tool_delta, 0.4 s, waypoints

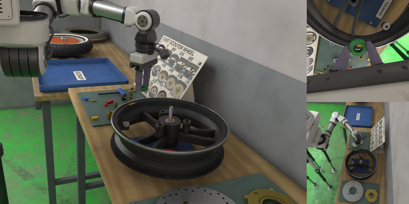R -9 358 959, -1 100 0, -47 0 -88, 40. Base. Camera 541, 3 40 92, 100 -8 0

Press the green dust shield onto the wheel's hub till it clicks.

R636546457500500500461
